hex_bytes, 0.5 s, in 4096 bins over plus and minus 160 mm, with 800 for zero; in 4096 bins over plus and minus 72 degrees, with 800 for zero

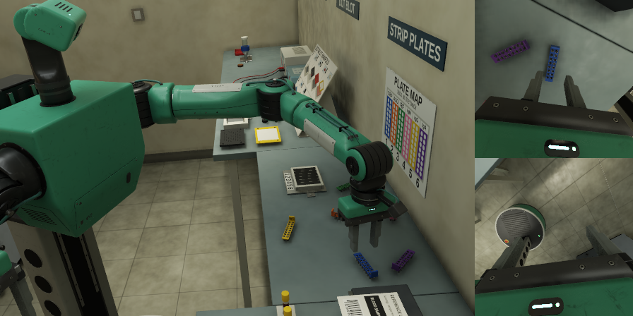R -372 445 395, 0 100 0, -42 0 -91, 110. L 228 621 764, 0 100 1, -97 0 -23, 38. Base. Camera 694, -4 45 89, 100 9 0

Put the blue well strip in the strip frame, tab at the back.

8008008008008008000007FF7F8896800800800A80800800800
